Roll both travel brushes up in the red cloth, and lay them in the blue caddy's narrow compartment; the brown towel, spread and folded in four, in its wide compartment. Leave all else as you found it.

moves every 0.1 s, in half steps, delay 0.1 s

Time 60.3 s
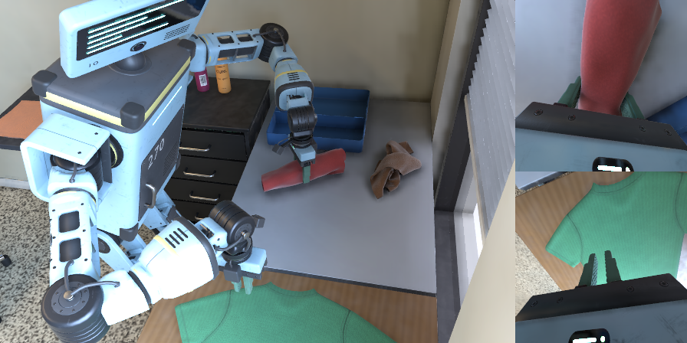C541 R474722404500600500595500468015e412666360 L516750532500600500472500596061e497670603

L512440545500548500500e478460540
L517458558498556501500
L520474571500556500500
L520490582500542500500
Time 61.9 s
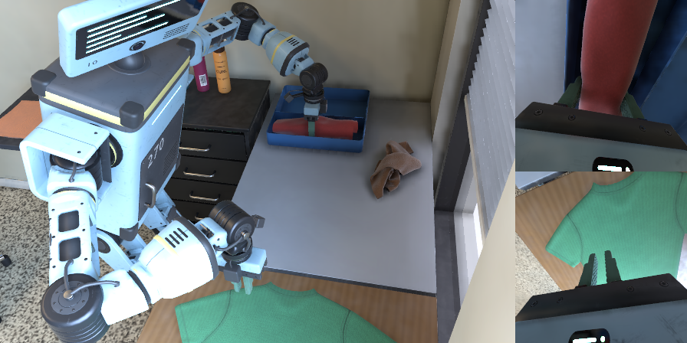C541 R474722404500600500595500468015e412666360 L530751587500600500524500597061e474663629

L502524506500500500515
L501510502500500500511
hold
hold
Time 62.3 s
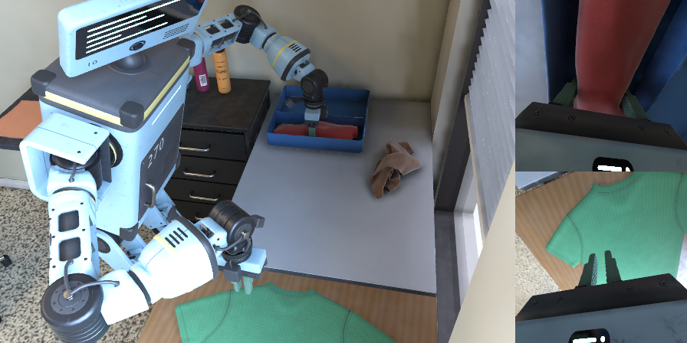C541 R474722404500600500595500468015e412666360 L531756589500600500524500597075e475665628

hold
hold
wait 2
L500484500
L500464500
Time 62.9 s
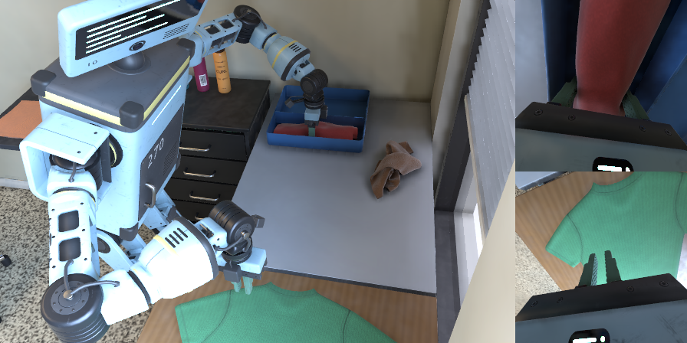C541 R474722404500600500595500468015e412666360 L530756589500600500524500597072e475665628

L502438499
L502422496500496500500
L506426487500480500500
L512442475500460500472
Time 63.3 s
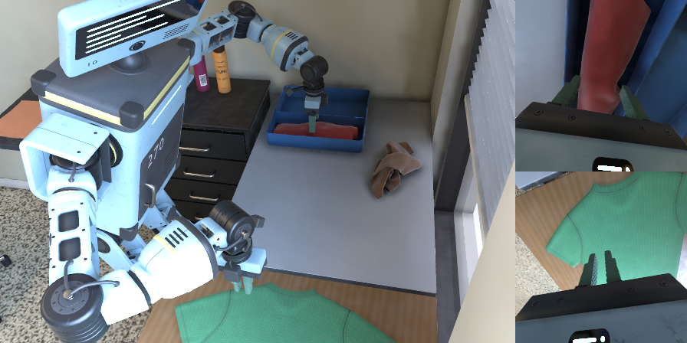C541 R474722404500600500595500468015e412666360 L531742588500600500521500598072e472662631

L521466463501436502500e529490481
L526488452501418502500e541494471
L531500444503408501500e545502463
L529502443502404499500e544504462
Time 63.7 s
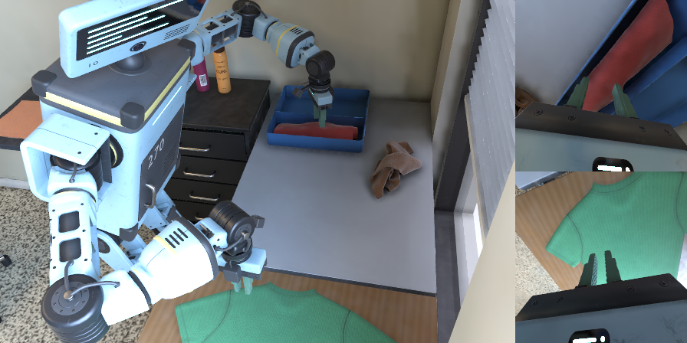C541 R474722404500600500595500468015e412666360 L536736579500600500470500595044e477660628

L529504443500402500500e543504460
L529506443500402500500
L529502443500402500500
L528504444502404499500
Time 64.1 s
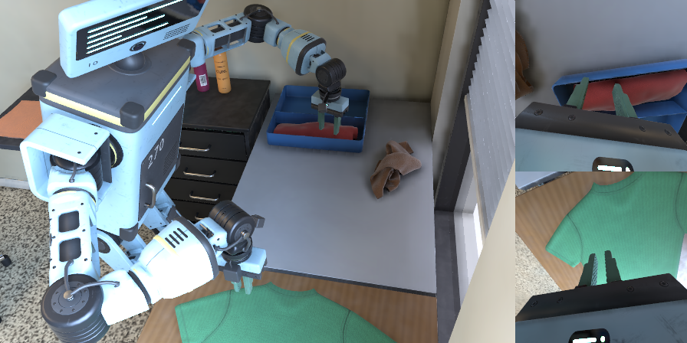C541 R474722404500600500595500468015e412666360 L541736568500600500419500558044e486661619

L529504443502402499500e539504451
L529504443500402500500e538502449
L529502443500404500500e532506450
L529504443500402500500e532508446
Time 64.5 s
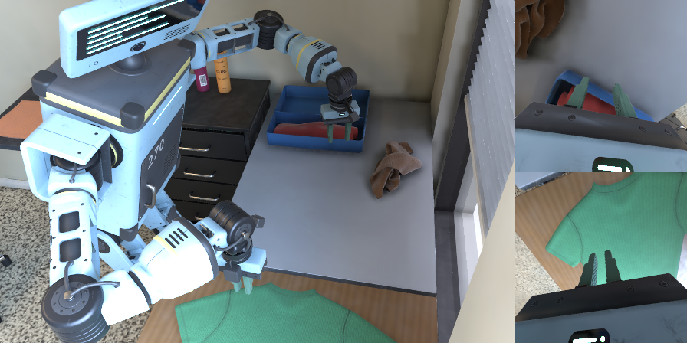C541 R474722404500600500595500468015e412666360 L548737554500600500402500480044e494662608

L529504443502402499500
L529504443502404499500
L529504443500402500500
L529504443500402500500e525506439
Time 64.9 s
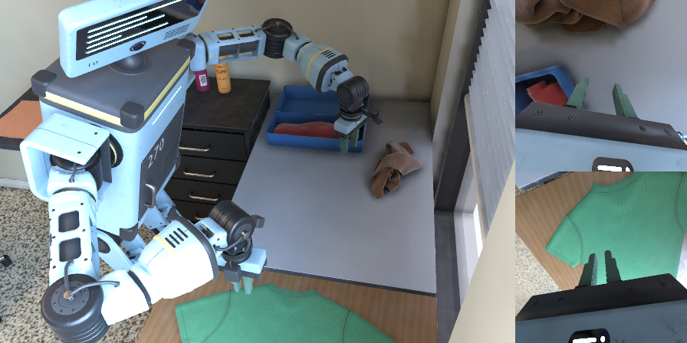C541 R474722404500600500595500468015e412666360 L555738541500600500441500419044e501664596

L529504443502402499500e522504435
L531502442502404499500e519506433
L529504443500404500500e515508431
L529504443500402500500e512508427
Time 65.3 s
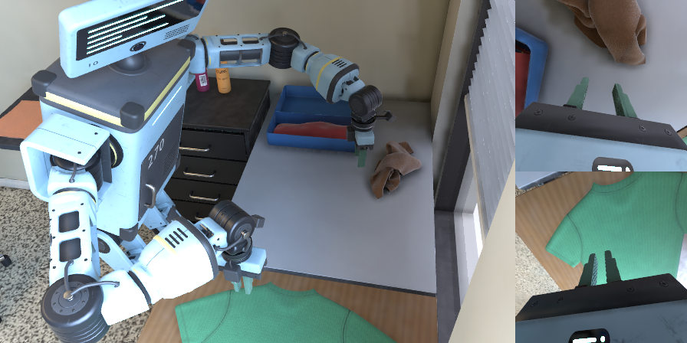C541 R474722404500600500595500468015e412666360 L561739529499600500510500401044e506666582

L529504443502402499500
L529506443502404499500
L529502445501408497500
L525504450501418497500
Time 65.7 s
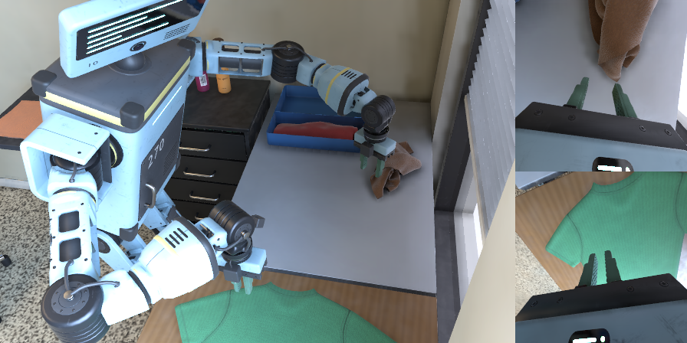C541 R474722404500600500595500468015e412666360 L567740518499600500568501427044e508668565

L518502462502438499500
L512502475500458500500
L507500488499478498500
hold
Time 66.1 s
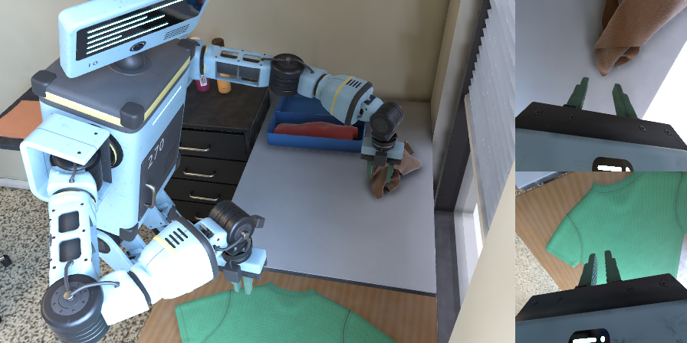C541 R474722404500600500595500468015e412666360 L571740509499600500595501469044e507671549

hold
hold
L502510499
L502520499501500497500
